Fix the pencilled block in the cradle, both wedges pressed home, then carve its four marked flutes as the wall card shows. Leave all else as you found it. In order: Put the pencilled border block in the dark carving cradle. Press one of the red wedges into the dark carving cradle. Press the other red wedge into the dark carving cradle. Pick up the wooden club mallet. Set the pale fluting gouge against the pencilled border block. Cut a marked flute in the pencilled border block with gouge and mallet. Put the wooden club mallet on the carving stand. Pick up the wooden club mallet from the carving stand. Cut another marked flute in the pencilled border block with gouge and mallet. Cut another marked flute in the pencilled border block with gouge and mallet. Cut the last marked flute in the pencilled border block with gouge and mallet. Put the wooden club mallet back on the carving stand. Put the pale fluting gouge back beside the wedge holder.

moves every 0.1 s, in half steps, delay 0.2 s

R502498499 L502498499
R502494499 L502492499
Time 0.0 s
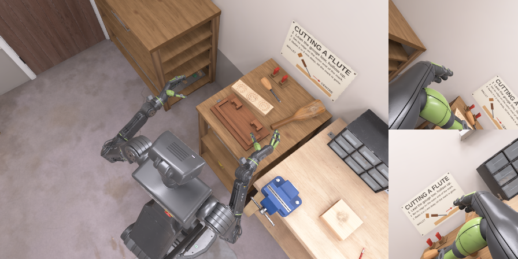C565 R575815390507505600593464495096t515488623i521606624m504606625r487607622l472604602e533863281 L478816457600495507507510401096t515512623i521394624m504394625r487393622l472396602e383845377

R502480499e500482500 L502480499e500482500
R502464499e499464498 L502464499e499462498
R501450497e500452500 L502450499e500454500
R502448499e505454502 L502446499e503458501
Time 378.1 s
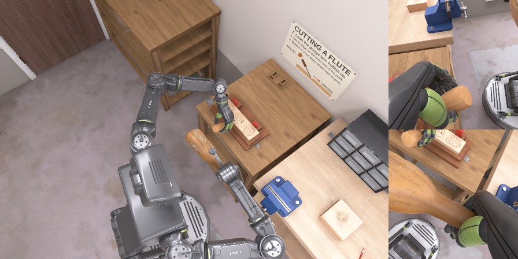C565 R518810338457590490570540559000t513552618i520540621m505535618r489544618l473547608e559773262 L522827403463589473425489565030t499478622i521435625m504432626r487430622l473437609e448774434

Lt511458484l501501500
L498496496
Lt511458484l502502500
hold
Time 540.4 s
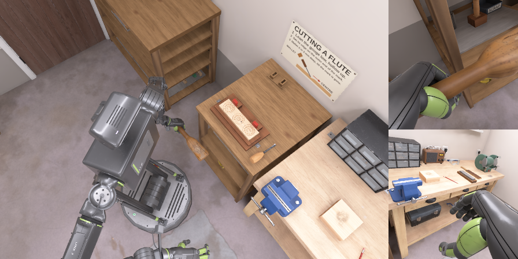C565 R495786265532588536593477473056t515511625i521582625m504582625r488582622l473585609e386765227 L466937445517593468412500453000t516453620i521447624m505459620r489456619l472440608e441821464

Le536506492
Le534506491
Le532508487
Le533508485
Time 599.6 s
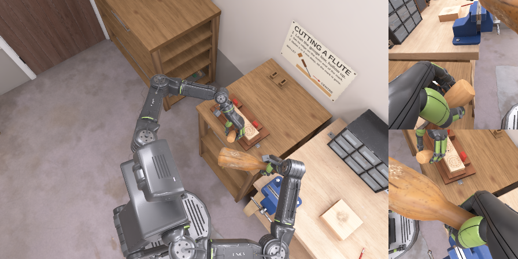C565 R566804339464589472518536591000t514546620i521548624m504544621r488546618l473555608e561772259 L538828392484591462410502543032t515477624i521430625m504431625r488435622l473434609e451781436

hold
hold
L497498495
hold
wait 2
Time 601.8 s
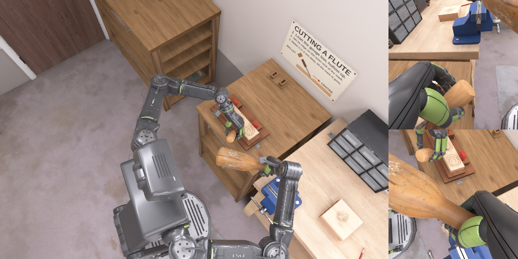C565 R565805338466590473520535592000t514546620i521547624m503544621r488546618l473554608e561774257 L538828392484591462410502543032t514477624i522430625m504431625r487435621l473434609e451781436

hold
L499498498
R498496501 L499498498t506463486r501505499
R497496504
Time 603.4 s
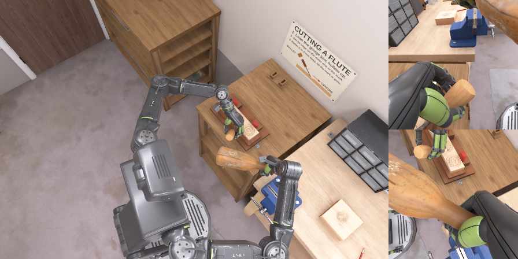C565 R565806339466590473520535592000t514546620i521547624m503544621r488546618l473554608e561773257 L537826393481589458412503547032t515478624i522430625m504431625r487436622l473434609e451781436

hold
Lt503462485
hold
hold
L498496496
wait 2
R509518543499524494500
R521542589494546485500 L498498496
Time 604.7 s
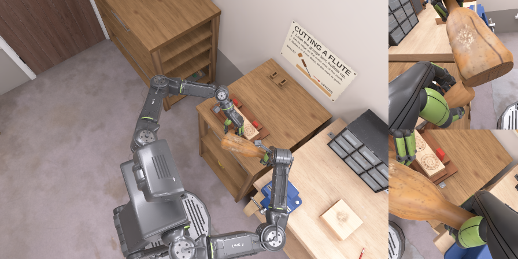C565 R570816357471593479548534581000t513546620i521545623m503544621r488546618l472554608e560773270 L537827394482589458411503546032t514477624i522430625m504431625r487435622l473434609e451782436

R447406360503458526500 L497492486500500500500
R471452434503478514500t511533480i496466476m502494496 L497494490
R493486490
hold
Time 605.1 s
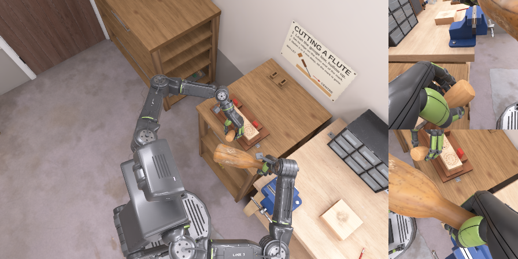C565 R562804338465590472525538589000t513547620i521546623m503544621r488546618l473553608e561772258 L537827392481589458412503547032t514477624i522429625m504431625r487435622l473434609e451782436

hold
hold
hold
hold
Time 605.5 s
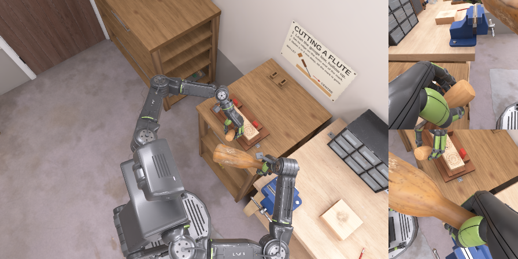C565 R562804339465589470524539589000t513547620i521546624m503544621r488546618l473553608e561772258 L537828394481589458412504546032t514477624i522429625m504431625r487435622l473434609e451782436

R498494492 L497496495
R498494492 L497496495t506463486i499522493r501506498
R498494492503500505500
hold
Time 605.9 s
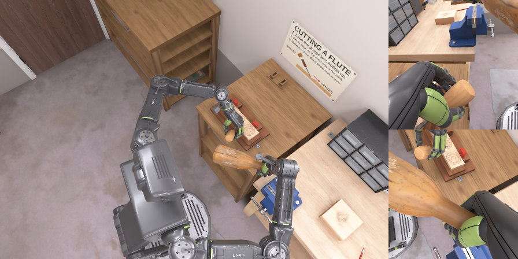C565 R562803338465589471524539589000t513547620i521546624m503544621r488546618l473553608e562772258 L536827393481589458412504547032t514477624i522430625m504431625r487435622l473434609e451782436

hold
hold
L499492498
L500490500
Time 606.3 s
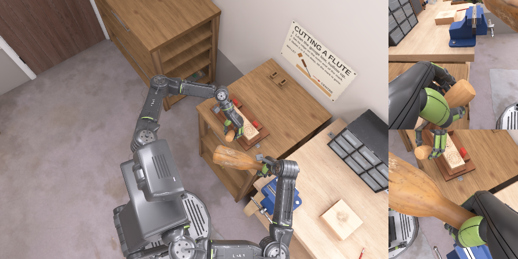C565 R562803337465589471524539589000t513547620i521546624m503544621r488546618l473553608e561772257 L536827393481589458412504546032t516477624i522430625m504431625r487436622l473434609e450782436

L500494500
L499502498
hold
hold
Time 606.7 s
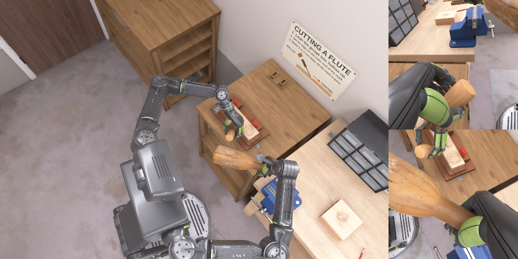C565 R562803337465589471524539589000t513547620i521546624m503544621r488546618l473553608e561772257 L537827393481589458412504547032t516477624i522430625m504431625r487436622l473434609e451782436

hold
hold
Lt503463486m501509498
L498498501
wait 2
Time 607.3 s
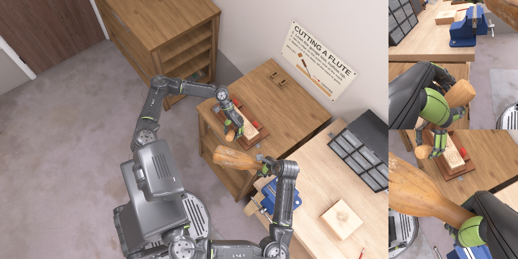C565 R562803337465589471524539589000t513547620i521546624m503544621r488546618l473553608e561772257 L537827393481589458412504547032t516478624i522430625m504431625r488436621l473434609e451782436

hold
R521526548502518492500
R544560594501536481500 L498498496
R553578619501544477500e489508593 L499500498
R540560595504536482500e488506579
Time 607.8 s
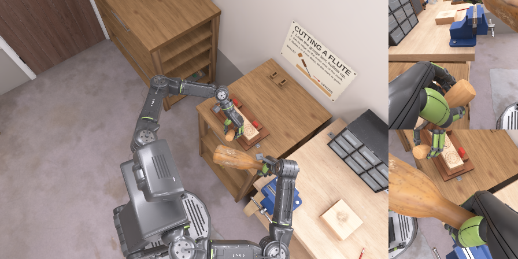C565 R563805341466590472529538588000t513547620i521546624m503544621r488546618l473553608e561772259 L537827393481589458412504547032t516478624i522430625m505431625r488436622l473434609e451782436

R488476477506492506500
R441400361504452528500t512534478l500499500
R449406364503456523500t512534479
R472452436503478514500t511533479
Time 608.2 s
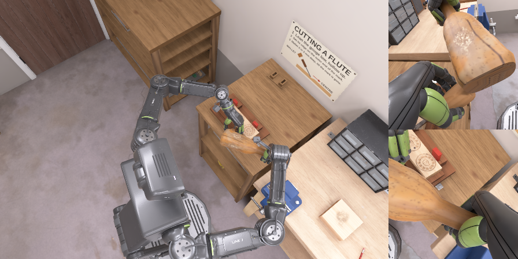C565 R569815356470592476545536582000t513547620i521545623m503544621r488546618l473553608e560773270 L537828395482589458411504546032t514477624i522430625m505431626r487435622l473434609e450782436

R493488490m502493496
Rl501499500
hold
hold
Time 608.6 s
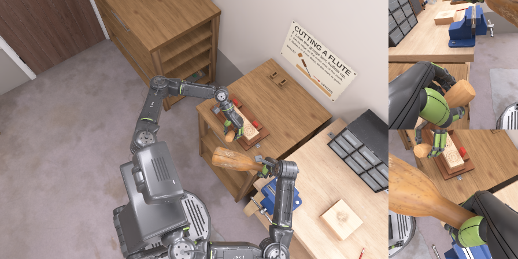C565 R562803337468590470524538589000t513547620i521545623m503544621r488546618l472552608e562771257 L536827392481589458412503547032t515478624i522430625m505431626r487435622l473434609e451782436

hold
hold
L497496495
R499494498503500505500 L497496495
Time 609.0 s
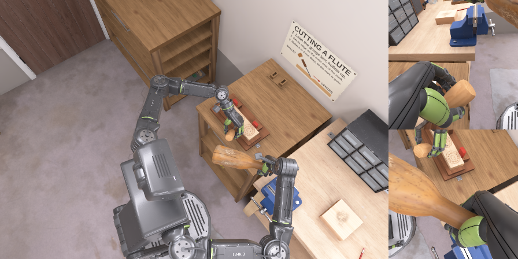C565 R562804338468590469524539589000t513547620i521545623m504544622r488546618l473551608e562771258 L537827394481589458412504546032t515478624i522430625m505431626r487435621l473434609e451782436

hold
hold
hold
hold
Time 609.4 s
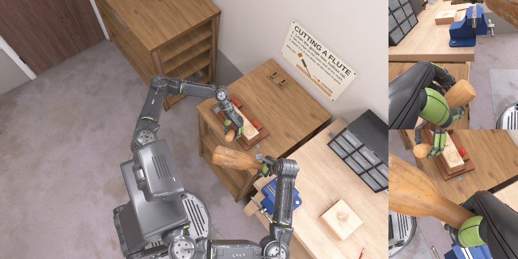C565 R562803338467589469524539589000t513547620i521545623m504544622r488546618l473551608e562771258 L536827393481589458412504547032t515478624i522430625m505431626r487435622l473434609e450782436

L497498499
hold
hold
hold
hold
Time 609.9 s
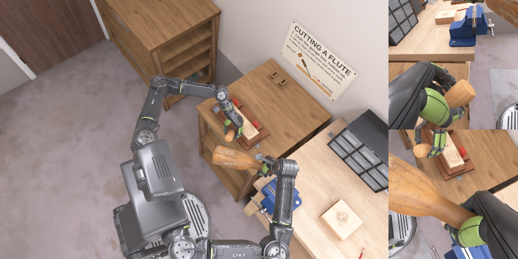C565 R562803338467589469524539589000t513547620i521545623m504544622r488546618l473551608e562771258 L536827393481589458412504547032t515478624i522430625m505431626r487435622l473434609e450782436

hold
L498498501t505462485i498522493m500510496r500505499
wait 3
L500498496r501502499
L499498494
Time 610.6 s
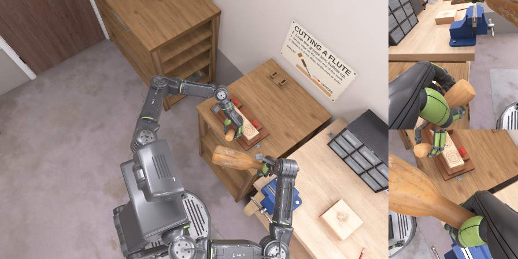C565 R562803338467589469524539589000t513547620i521545623m504544622r488546618l473551608e562771258 L536828394481589458412504547032t515478624i520430625m505431625r487436622l473434609e450782436

hold
Lr500504499
L498496496
hold
hold
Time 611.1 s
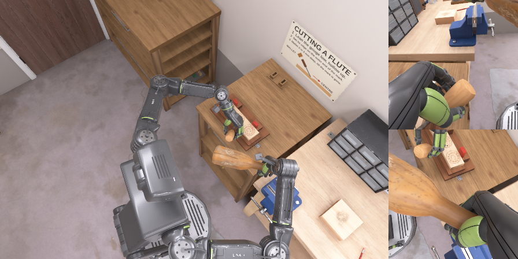C565 R562803338467589469524539589000t513547620i521545623m504544622r488546618l473551608e562771258 L536828393481589458412504546032t516477624i520429625m505431625r487436621l473434609e450782436

L502492495
L503490494
L503496494t503463486
L502502495
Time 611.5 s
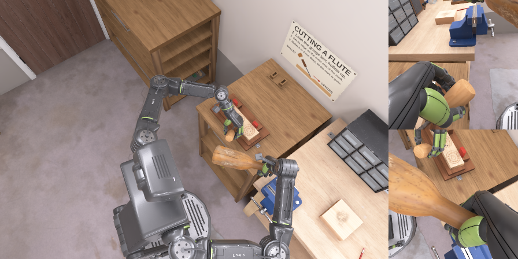C565 R562803338467589469524539589000t513547620i521545623m504544622r488546618l473551608e562771258 L537827393481589458412503546032t516477624i520429625m505431625r487436621l473434609e451782436

hold
hold
hold
R530530543502514492500 L498498496
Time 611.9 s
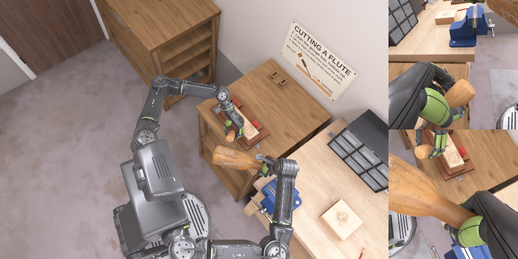C565 R562803338467589469524539589000t513547620i521545623m504544622r488546618l473551608e562771258 L537828392481589458412504546032t516477624i520429625m505431625r487436621l473434609e451782436

R560564590503530480500
R562578612504540478500 L499500498t502463486r501503499
R540558592505534484500
R488478474504490507500e505490479
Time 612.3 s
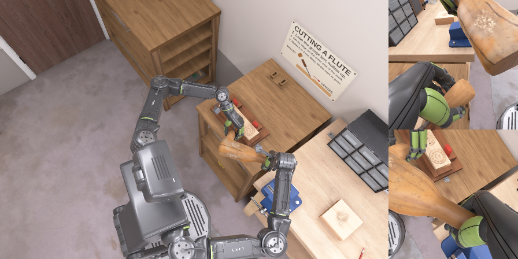C565 R571813350473593474540536584000t513547620i521545623m504544622r488546618l473551608e561773265 L537828392481589458412504546032t516477624i520429625m505431625r487436621l473434609e451783436

R447404363504452528500t512534479i496470478l500499500
R454408364503458523500
R476454434503480514500i496468477
Rl501499500
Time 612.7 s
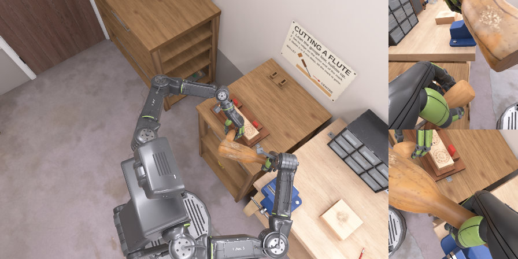C565 R567807341472591470527538589000t513547620i521545623m504544622r488546618l473551608e561772262 L537828393481589458412504547032t513477624i520430625m505431625r488435622l473434609e451782436

hold
hold
hold
hold
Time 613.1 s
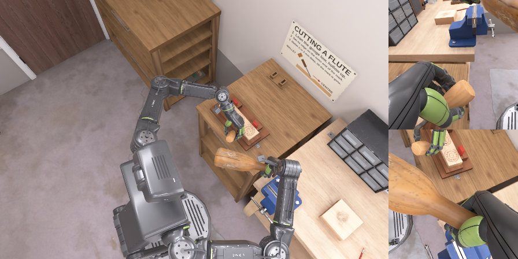C565 R566805337471590468522539590000t513547620i521545623m504544622r488546618l473550608e562771258 L537828392481589458412504546032t513477624i520430625m505431625r488435622l473434609e451783435

hold
L499496494t506463486m499510497r500505499
L497496495
R497494499
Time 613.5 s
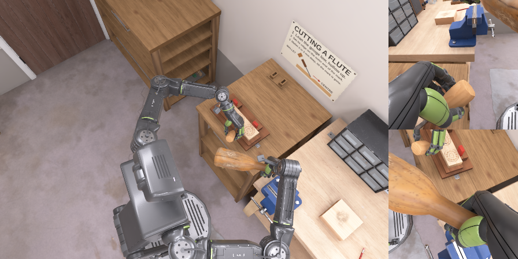C565 R566805337471590468522538590000t513547620i521545623m504544622r488546618l473550608e562771258 L537828392481589458412504547032t514477624i520430625m505431625r488435622l473434609e451783436

hold
Lm501509497r501502499
hold
L500496496
R499494498503498505500 L499492498t504463486r500504499
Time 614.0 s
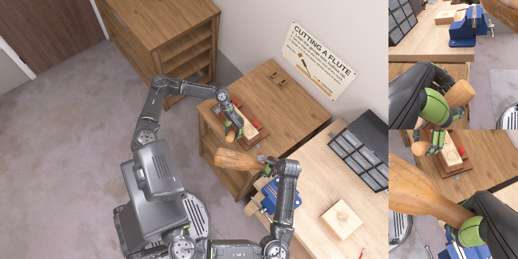C565 R566805337471590468522539590000t513547620i521545623m504544622r488546618l473550608e562771258 L537828392481589458412504546032t515478624i520430625m504431625r487436622l473434609e451782436

hold
L500496500
R498494496 L499502498
hold
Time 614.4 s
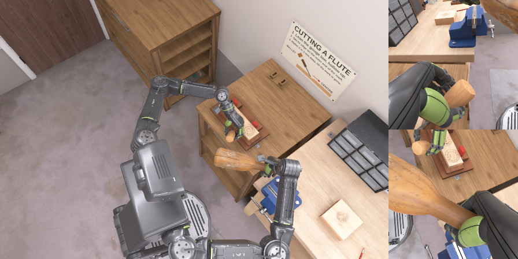C565 R566804337471590468521539590000t513547620i521545623m504544622r488546618l473550608e562771258 L537827392481589458412504546032t515478624i520430625m504431625r487436622l473434609e451782436

hold
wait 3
L500498500t503463486r501503499
hold
L500498500
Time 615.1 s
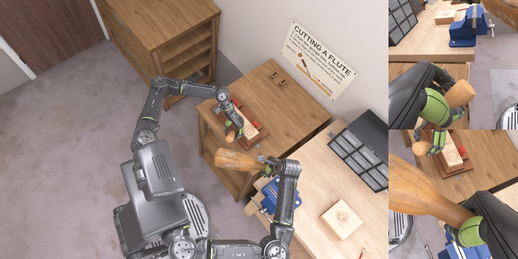C565 R566804337471590468521539590000t513547620i521545623m504544622r488546618l473550608e562771258 L537828392481589458412504547032t515478624i520430625m504431625r487436622l473434609e451783436

hold
hold
hold
L495496496
hold
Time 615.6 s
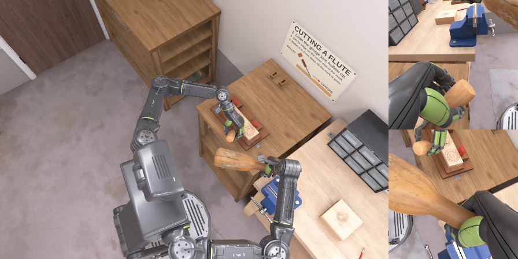C565 R566804337471590468521539590000t513547620i521545623m504544622r488546618l473550608e562771258 L537828393481589458412504546032t515478624i520430625m504431625r488436622l473434609e451783435

hold
L498498496
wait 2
R517528541505522493500
R536562583506542481500 L497498495
